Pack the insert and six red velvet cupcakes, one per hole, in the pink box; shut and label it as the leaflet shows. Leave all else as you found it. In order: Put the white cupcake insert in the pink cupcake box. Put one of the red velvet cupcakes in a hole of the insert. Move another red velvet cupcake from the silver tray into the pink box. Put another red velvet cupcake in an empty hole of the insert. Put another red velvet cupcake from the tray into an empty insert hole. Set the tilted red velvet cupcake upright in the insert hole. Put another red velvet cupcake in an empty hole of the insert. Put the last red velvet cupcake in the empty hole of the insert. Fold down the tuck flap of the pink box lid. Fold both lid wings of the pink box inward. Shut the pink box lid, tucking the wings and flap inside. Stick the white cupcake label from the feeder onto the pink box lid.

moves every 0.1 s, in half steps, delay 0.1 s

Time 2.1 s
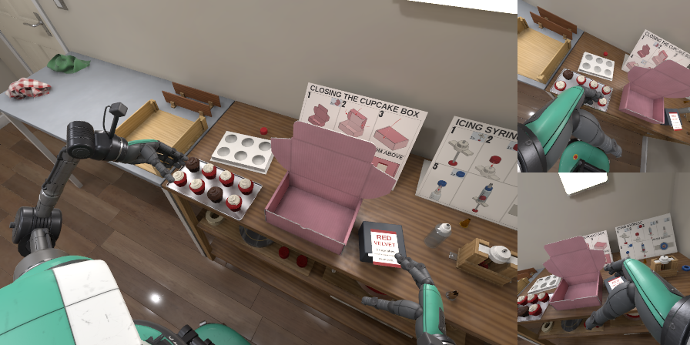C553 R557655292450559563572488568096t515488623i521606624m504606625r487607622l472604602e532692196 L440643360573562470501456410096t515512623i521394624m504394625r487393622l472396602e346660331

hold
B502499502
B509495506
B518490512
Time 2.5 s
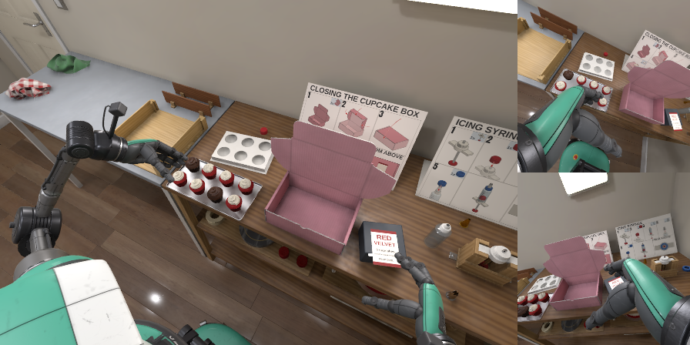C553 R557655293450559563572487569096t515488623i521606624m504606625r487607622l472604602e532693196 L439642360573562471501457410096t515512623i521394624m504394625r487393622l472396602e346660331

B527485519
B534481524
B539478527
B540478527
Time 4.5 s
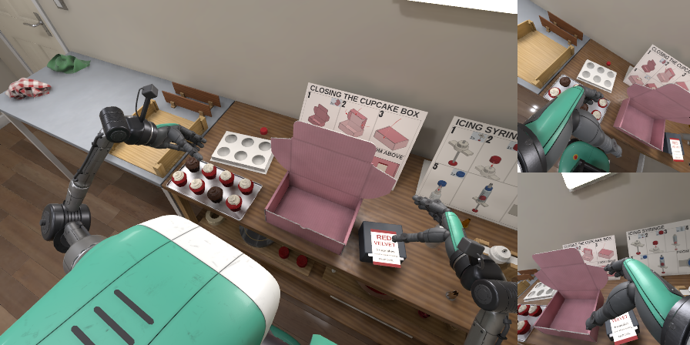C553 R579655327441559555561488578096t515488623i521606624m504606625r487607622l472604602e569692228 L453642376576562482514456411096t515512623i521394624m504394625r487393622l472396602e364660333

E566522
hold
hold
hold
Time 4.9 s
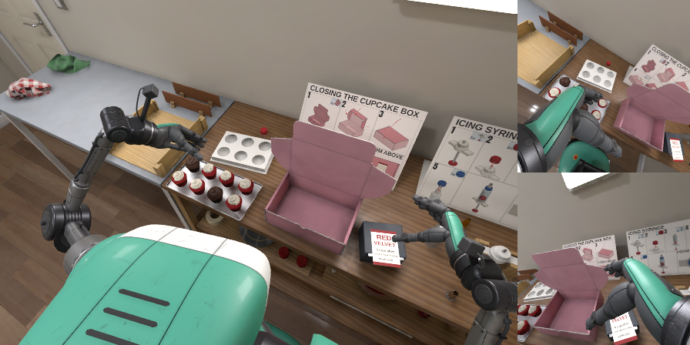C553 R579655327441559555561488579096t515488623i521606624m504606625r487607622l472604602e569692228 L453643376576562482514456411096t515512623i521394624m504394625r487393622l472396602e364660333

hold
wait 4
Li501500500m501500500r500516501l500505502
Li502500500r500543492l502529507
Lm502500500r502563465l506558492
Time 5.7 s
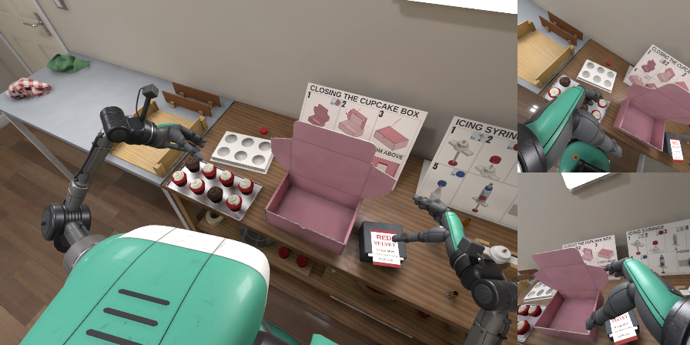C553 R579655327441559555561488578096t515488623i521606624m504606625r487607622l472604602e569692228 L453643376576562482514456411096t515512623i521394624m504394625r487396622l472397603e364660333

Li502500500r503550448l507560464
Lr503524456l505535455
Lr501504478l501508466
Ll500499488
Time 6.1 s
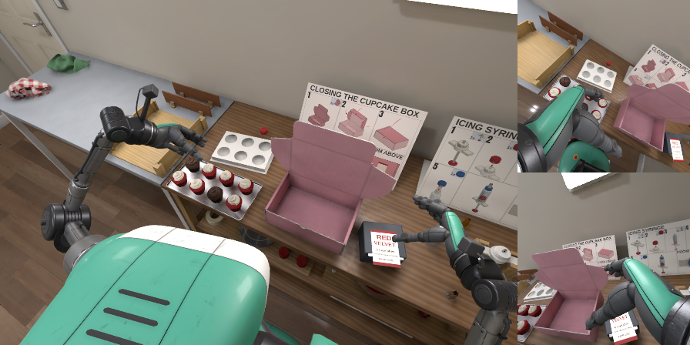C553 R579655327441559555561488578096t515488623i521606624m504606625r487607622l472604602e569692228 L453642376576562482514456411096t515512623i524395624m506394625r490460572l479462569e364660333

L500500502t500499500i500504501m500502500r500500496l500500494
L506510519503504505500t500493501i500510501m500507500
L513524540509510510500t500489501i500514501m500512500
L517542564512516518500t500485501i500512500m500512500e494452508
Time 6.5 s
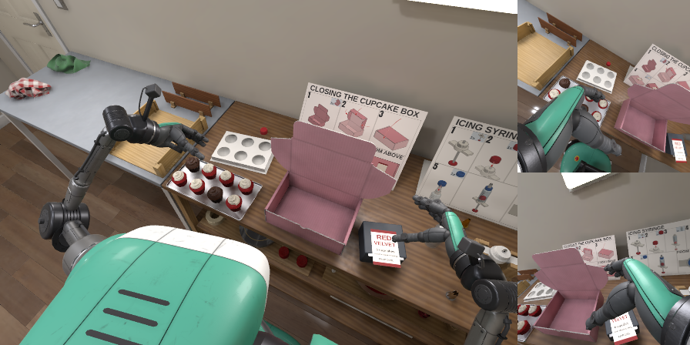C553 R579655327441559555561488578096t515488623i521606624m504606625r487607622l472604602e569692228 L454644379574564481514458410093t515508624i524402626m506398625r490460567l478461560e364659333

L517558582515518521500t500487500i500511500m500512500e514480524
L515566591518518525500t500488500i500511500m500512500e538520539
L518572588518520525500t500488500i500510500m500512500
L518574586517522527500t500493500i500504500m500510500
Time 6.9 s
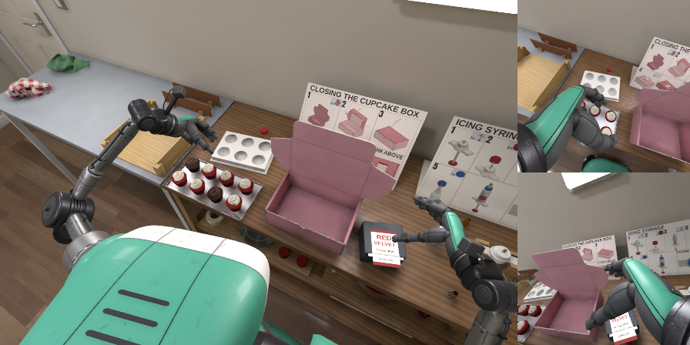C553 R579655327441559555561488578096t515488623i521606624m504606625r487607622l472604602e569692228 L456655393563575480508468406066t515494624i524415626m506412625r490460566l478461560e367655338

L516574587518522527500t500495500i500503500m500505500
L516572587518522527500t500499500m500501500
L518572586518520525500t500490499i499507499m500504499r500499498l501500499
L520570588518520525500t500499500i500501500m500501500r500499500l501500500
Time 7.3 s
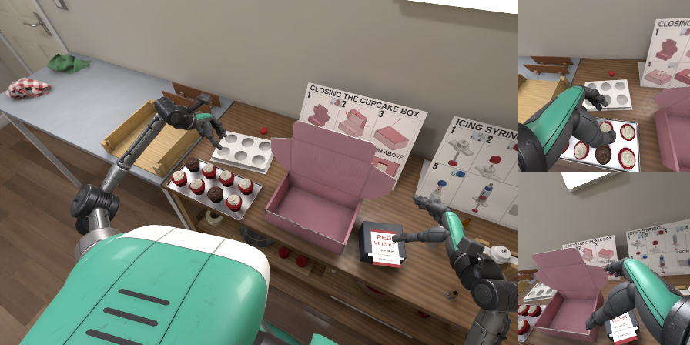C553 R579655327441559555561488578096t515488623i521606624m504606625r487607622l472604602e569692228 L460672413541589481495481402051t515486624i524421626m506420625r490460566l478461560e378662346

L521570590520520524500
L521566592520522526500r500500501
L522564594518522527500
L524562593518520525500
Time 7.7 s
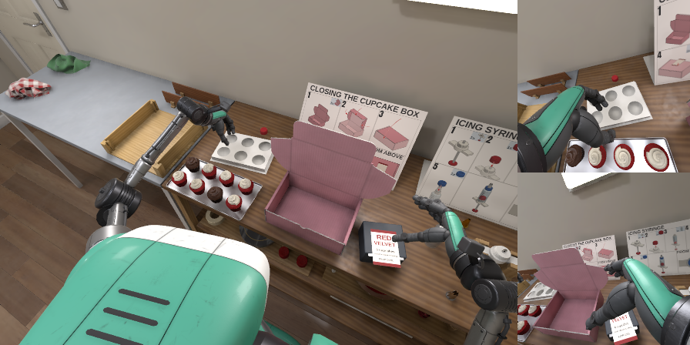C553 R579655327441559555561488578096t515488623i521606624m504606625r487607622l472604602e569692228 L463686431522597487482491402048t515485624i524422626m506422625r490460566l479461560e391665352

L525564591520520524500
L520568579518518523500
L517572566515516519500
L510572545511510512500
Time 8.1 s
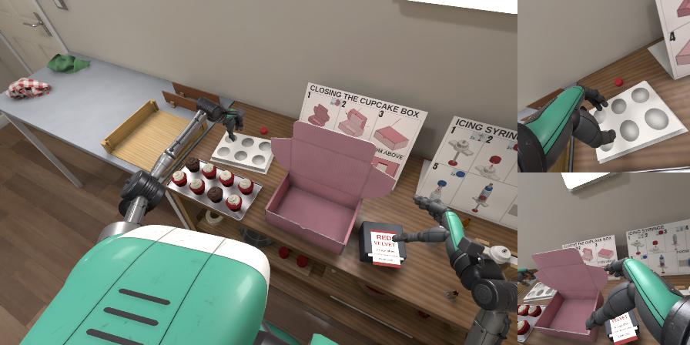C553 R579655327441559555561488578096t515488623i521606624m504606625r487607622l472604602e569692228 L466698447506600495471497405049t515485624i524422626m506422625r490460566l479461560e408664358

L505570523508504506500
L502556508
L502538501
L500516502502500500500
